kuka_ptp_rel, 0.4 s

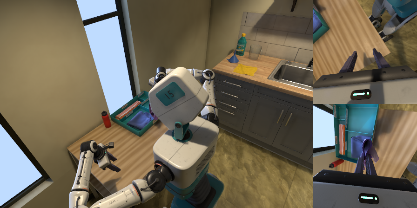R joints 132 52 -112 98 -76 84 129, 519 -282 289, 32 2 -95, -95 -6 -32, 9. L joints 118 75 -103 120 120 -84 -69, 355 243 205, -3 -37 -93, -91 39 -12, 63. Torso joints 329. Base. Camera -289 524 1132, 55 -56 -62, -75 -66 -7

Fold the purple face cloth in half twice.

R: PTP_REL {A1 1.86, A2 -7.16, A3 1.98, A4 6.38, A5 4.82, A6 0.47, A7 12.34}
R: GRIP(5.8)
L: PTP_REL {A1 -2.70, A2 2.28, A3 -0.01, A4 0.79, A5 3.42, A6 8.24, A7 6.49}
L: GRIP(55.8)
